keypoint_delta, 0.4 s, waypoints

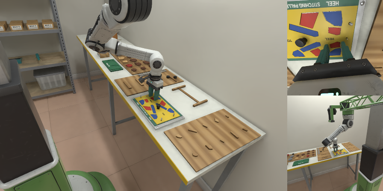R 87 563 811, 0 100 0, -60 0 80, 40. Base. Camera 1450, 3 57 82, 100 -5 0

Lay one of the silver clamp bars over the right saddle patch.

R474471509491500511507500490 B500500500
